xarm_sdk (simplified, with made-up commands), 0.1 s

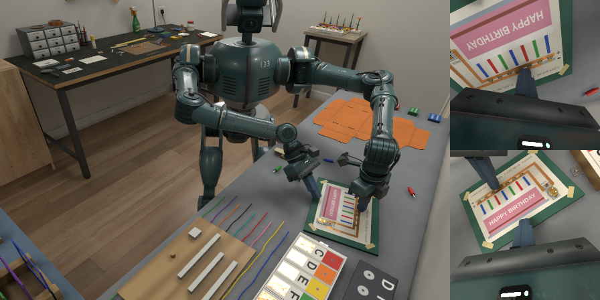R 521 187 24, 50 47 -73, 67 -74 -1, 0. L 570 310 21, -7 11 -99, -51 85 13, 0. Base. Camera 1166 -132 635, -82 5 -57, 4 100 3
right.set_servo_cartesian([521.1, 187.4, 23.5, -179.5, -43.4, 41.9])
right.set_gripper_position(0)
left.set_servo_cartesian([570.2, 310.1, 21.2, 172.5, -0.3, -149.3])
left.set_gripper_position(0)
base.move(0.0, 0.0, 0.0)

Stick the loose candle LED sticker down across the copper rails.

right.set_servo_cartesian([521.1, 187.1, 16.4, -179.4, -42.5, 41.9])
left.set_servo_cartesian([570.1, 311.5, 23.2, 172.5, -0.4, -149.2])
left.set_gripper_position(3)
base.move(0.0, 0.1, 0.0)
